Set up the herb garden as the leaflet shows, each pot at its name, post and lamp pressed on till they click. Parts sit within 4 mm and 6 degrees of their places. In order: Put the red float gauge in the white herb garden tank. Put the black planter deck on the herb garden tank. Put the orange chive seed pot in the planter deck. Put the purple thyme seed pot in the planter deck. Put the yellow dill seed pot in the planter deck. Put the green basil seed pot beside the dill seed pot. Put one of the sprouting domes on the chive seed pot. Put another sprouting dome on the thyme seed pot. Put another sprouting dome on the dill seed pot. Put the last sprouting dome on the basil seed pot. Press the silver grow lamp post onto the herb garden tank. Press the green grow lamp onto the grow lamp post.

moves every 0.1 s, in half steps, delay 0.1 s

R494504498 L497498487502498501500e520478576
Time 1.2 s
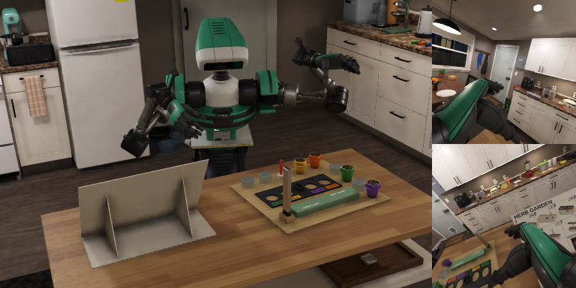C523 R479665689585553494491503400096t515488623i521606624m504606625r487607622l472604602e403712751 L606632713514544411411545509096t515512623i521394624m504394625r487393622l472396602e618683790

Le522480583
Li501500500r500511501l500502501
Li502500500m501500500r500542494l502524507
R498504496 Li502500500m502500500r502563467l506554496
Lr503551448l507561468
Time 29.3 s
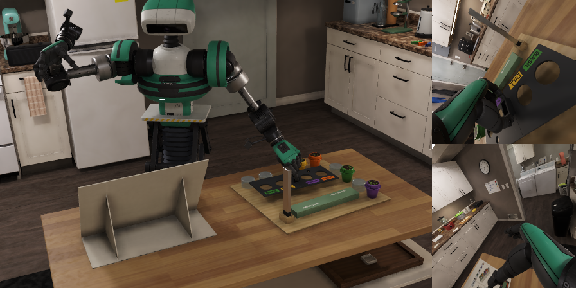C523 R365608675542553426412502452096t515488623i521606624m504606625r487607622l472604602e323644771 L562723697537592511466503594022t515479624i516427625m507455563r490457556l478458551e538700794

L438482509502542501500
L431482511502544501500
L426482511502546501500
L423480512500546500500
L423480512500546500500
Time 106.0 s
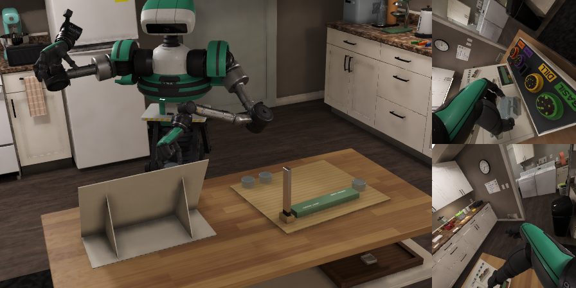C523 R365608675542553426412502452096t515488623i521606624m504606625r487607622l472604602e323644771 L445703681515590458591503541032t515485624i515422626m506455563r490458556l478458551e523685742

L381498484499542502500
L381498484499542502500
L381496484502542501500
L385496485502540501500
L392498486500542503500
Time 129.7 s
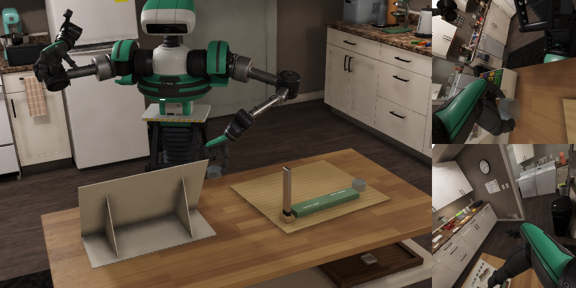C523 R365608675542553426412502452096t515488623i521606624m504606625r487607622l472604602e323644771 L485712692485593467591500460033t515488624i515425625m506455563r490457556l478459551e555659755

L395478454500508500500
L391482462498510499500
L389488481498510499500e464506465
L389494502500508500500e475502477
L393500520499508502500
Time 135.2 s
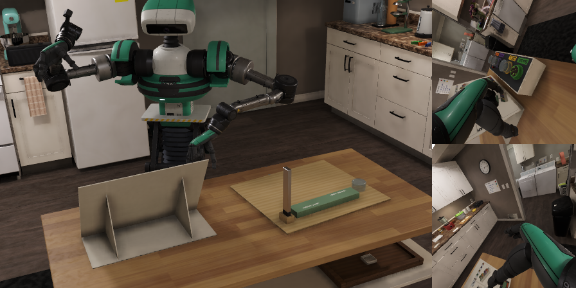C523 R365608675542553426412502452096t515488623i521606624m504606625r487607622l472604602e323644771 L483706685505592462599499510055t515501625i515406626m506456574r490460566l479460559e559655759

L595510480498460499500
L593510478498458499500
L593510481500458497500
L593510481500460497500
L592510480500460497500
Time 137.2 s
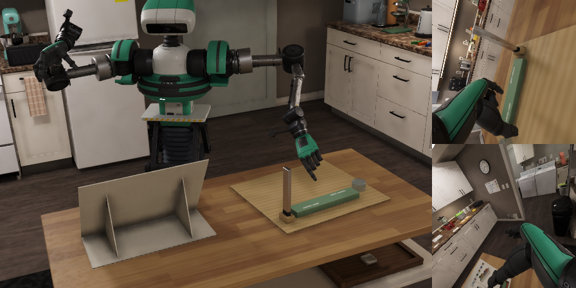C523 R365608675542553426412502452096t515488623i521606624m504606625r487607622l472604602e323644771 L586716688545589499502500600055t515501625i515406626m506456574r490460566l479460559e568634785

L595518514498458499500
L594518515500458497500
L594518515500460497500
L585516513500460497500
L568514509498458496500
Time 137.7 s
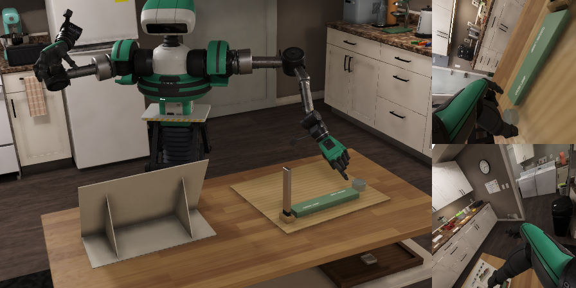C523 R365608675542553426412502452096t515488623i521606624m504606625r487607622l472604602e323644771 L612720693543589514467501594055t515501625i515406626m506456574r490460566l479460559e568638781

L555514506498466496500
L549518507500482497500
L536518507501494498500
L515512504
L499504502500500500500
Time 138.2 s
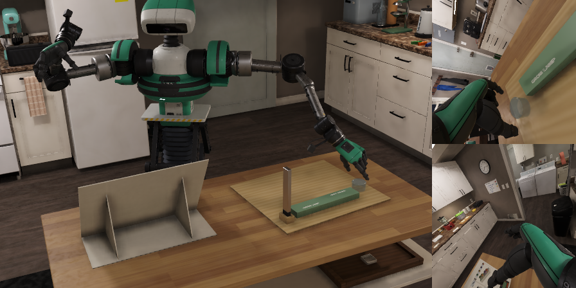C523 R365608675542553426412502452096t515488623i521606624m504606625r487607622l472604602e323644771 L626724696541589522449502586055t515501625i515406626m506456574r490460566l479460559e567642777

hold
hold
hold
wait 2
L492504501
hold
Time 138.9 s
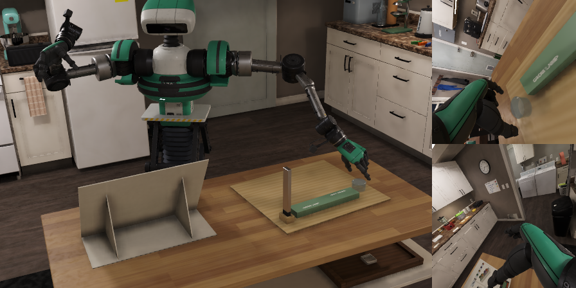C523 R365608675542553426412502452096t515488623i521606624m504606625r487607622l472604602e323644771 L626724696541589521449503586055t515501625i515406626m506456574r490460566l479460559e567642777

hold
hold
L493518499t500499500i500501500
L493530499502498501500t500497500i500503500
L493540499
L493542499t500497500i500503500
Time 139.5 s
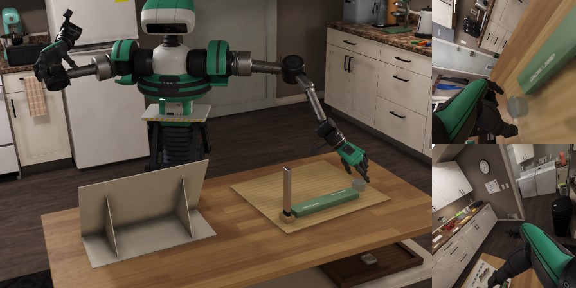C523 R365608675542553426412502452096t515488623i521606624m504606625r487607622l472604602e323644771 L626728696540589522448502585051t515498625i515409626m506456574r490460566l479460559e566644776

L493538499t500497500i500503500
L492530501i500503500
L493518502t500497500i500503500
Li500503500
Lt500497500i500503500
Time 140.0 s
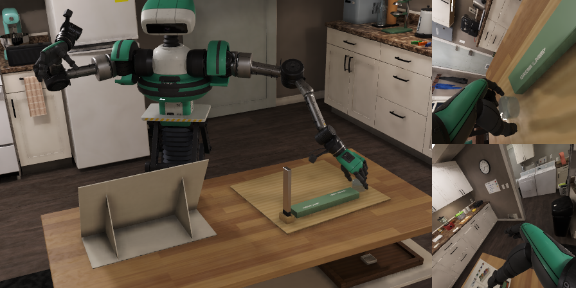C523 R365608675542553426412502452096t515488623i521606624m504606625r487607622l472604602e323644771 L626734696540589522448502585045t515495625i515413626m506456574r490460566l479460559e566647774

Li500503500
L493502499t500497500i500503500
Li500503500
Lt500498500i500504500
Lt500497500i500504500
Li500504500
Lt500497500i500505500
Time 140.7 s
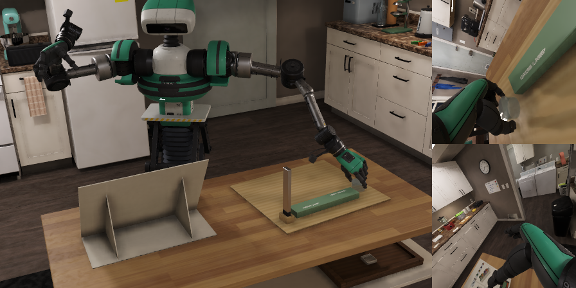C523 R365608675542553426412502452096t515488623i521606624m504606625r487607622l472604602e323644771 L626734696540589522448503585037t515490625i515420626m506456574r490460566l479460559e566647774

Lt500497500i500505500
Li500506500
Lt500499499i500503499
Lt500494499i501507499m500500498r500500498l500500499
Lt500488499i501510498m500500497r500500497l500500497
Lm500500497
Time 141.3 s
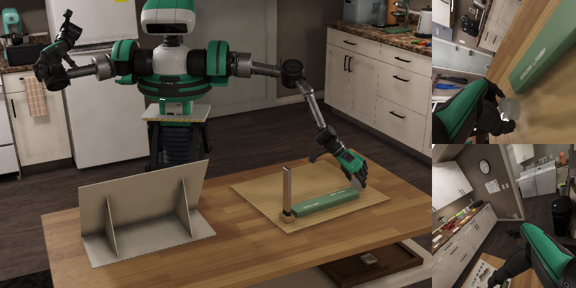C523 R365608675542553426412502452096t515488623i521606624m504606625r487607622l472604602e323644771 L626734696540589522448503585033t515489624i515425625m506456572r490460564l479460558e566647774

Lt501486499i501512498m500500497r500500497l501499498
Lm500500497r500500497l501499498
L494502501m500500497l501499498
Lm500500497r500500497l500500498
hold
Lm500500497r500499497l500500498
hold
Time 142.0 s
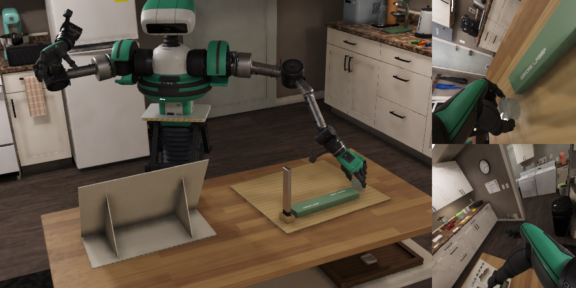C523 R365608675542553426412502452096t515488623i521606624m504606625r487607622l472604602e323644771 L626734696540589522448503585032t515487624i515425625m506456566r491460559l479459553e566647774

L492490501t501488499m500500497l500499498
L492470501m500499498r499499498
L481454497500502500500
L458450494501506498500
L435458490501516498500m500500499r500498499l500500499
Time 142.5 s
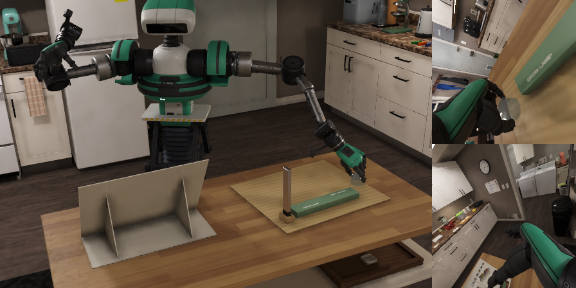C523 R365608675542553426412502452096t515488623i521606624m504606625r487607622l472604602e323644771 L623725695541589521449503586033t515487624i515425625m506455563r490459556l478458551e567642777

L424472489502530501500
L412482487502538501500
L399484484502542501500e504476532
L388484482502542501500
L385484482502542501500
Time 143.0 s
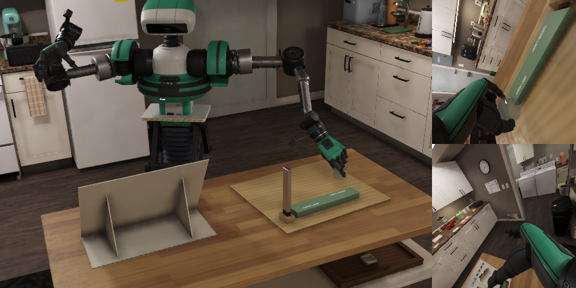C523 R365608675542553426412502452096t515488623i521606624m504606625r487607622l472604602e323644771 L601718692547588507478503598032t515487624i515425625m507455563r490457556l478458551e568636784

L383484481502542501500
L384484480500542503500
L386484481500542503500
L386484481502542501500
L386482481500542500500
